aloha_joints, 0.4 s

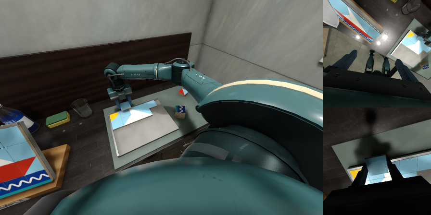R joints 77 35 -83 75 -101 87 57, 555 -219 59, 1 -1 -100, -30 -95 1, 54. L joints 122 27 -93 81 -63 105 -123, 463 122 375, -1 0 -100, 1 -100 0, 110. Torso joints 440. Base. Head -45 46. Camera 87 -57 499, 49 -49 -72, -70 -71 0
[2.132, 0.474, -1.632, 1.420, -1.095, 1.838, -2.139, 1.00, 1.342, 0.611, -1.447, 1.302, -1.763, 1.512, 0.994, 0.49, 0.440, 0.000, 0.000, 0.000, -0.779, 0.803]

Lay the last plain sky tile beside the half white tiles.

[2.133, 0.474, -1.632, 1.421, -1.095, 1.838, -2.139, 1.00, 1.276, 0.992, -1.429, 1.706, -1.748, 1.488, 1.010, 0.41, 0.440, 0.000, 0.000, 0.000, -0.779, 0.802]
